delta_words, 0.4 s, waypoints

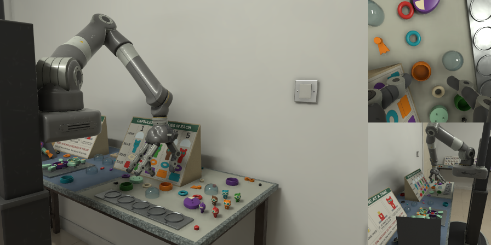R -83 353 1119, 4 99 -9, -81 -2 -59, 65, tips 0 -46 176, 30 123 159, 0 43 178, -30 125 157. Base. Camera 441, 0 15 99, 100 -1 0

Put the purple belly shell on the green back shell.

R right 68 down 1 near 97 tipnear 3 cw 25 tipright 2 open 1t500500500i500502498m500500500r500500500 B500500500
